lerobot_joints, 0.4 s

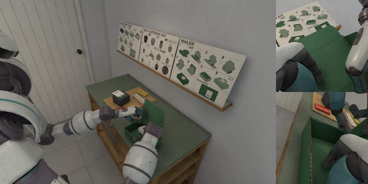R joints 38 34 -27 104 63 -74 -37, 620 -147 23, 0 0 -100, 38 93 0, 39, tips 21 18 153, 21 99 155, 9 55 93. L joints 20 8 -24 114 4 -31 5, 678 -44 120, 65 -30 -70, -64 30 -71, 11, tips 21 -36 153, 23 -81 155, 8 -54 93. Torso joints 517. Base. Camera 220 -685 866, 47 69 -55, 83 -56 -1
{"right_j1.pos": 38.1, "right_j2.pos": 34.2, "right_j3.pos": -27.2, "right_j4.pos": 103.6, "right_j5.pos": 62.6, "right_j6.pos": -74.4, "right_j7.pos": -37.0, "right_grip.pos": 33, "right_thumb_x.pos": 21.4, "right_thumb_y.pos": 17.5, "right_thumb_z.pos": 153.3, "right_index_x.pos": 21.3, "right_index_y.pos": 98.7, "right_index_z.pos": 154.6, "right_middle_x.pos": 8.8, "right_middle_y.pos": 54.8, "right_middle_z.pos": 93.1, "left_j1.pos": 20.2, "left_j2.pos": 8.3, "left_j3.pos": -24.2, "left_j4.pos": 114.2, "left_j5.pos": 3.8, "left_j6.pos": -30.8, "left_j7.pos": 5.1, "left_grip.pos": 9, "left_thumb_x.pos": 21.1, "left_thumb_y.pos": -36.2, "left_thumb_z.pos": 153.2, "left_index_x.pos": 23.0, "left_index_y.pos": -80.7, "left_index_z.pos": 154.8, "left_middle_x.pos": 8.4, "left_middle_y.pos": -54.3, "left_middle_z.pos": 93.2, "t1.pos": 516.9, "forward.pos": 0.0, "left.pos": 0.0, "turn_left.pos": 0.0}

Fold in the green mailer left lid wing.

{"right_j1.pos": 37.8, "right_j2.pos": 34.0, "right_j3.pos": -27.5, "right_j4.pos": 102.7, "right_j5.pos": 62.2, "right_j6.pos": -73.8, "right_j7.pos": -37.5, "right_grip.pos": 20, "right_thumb_x.pos": 21.4, "right_thumb_y.pos": 23.5, "right_thumb_z.pos": 153.3, "right_index_x.pos": 22.0, "right_index_y.pos": 91.7, "right_index_z.pos": 154.0, "right_middle_x.pos": 8.8, "right_middle_y.pos": 54.3, "right_middle_z.pos": 91.6, "left_j1.pos": 25.4, "left_j2.pos": 14.0, "left_j3.pos": -29.2, "left_j4.pos": 121.5, "left_j5.pos": 6.6, "left_j6.pos": -52.2, "left_j7.pos": 10.7, "left_grip.pos": 29, "left_thumb_x.pos": 21.0, "left_thumb_y.pos": -20.7, "left_thumb_z.pos": 153.2, "left_index_x.pos": 20.4, "left_index_y.pos": -102.2, "left_index_z.pos": 153.9, "left_middle_x.pos": 8.4, "left_middle_y.pos": -54.2, "left_middle_z.pos": 93.6, "t1.pos": 515.2, "forward.pos": 0.0, "left.pos": 0.1, "turn_left.pos": 0.0}
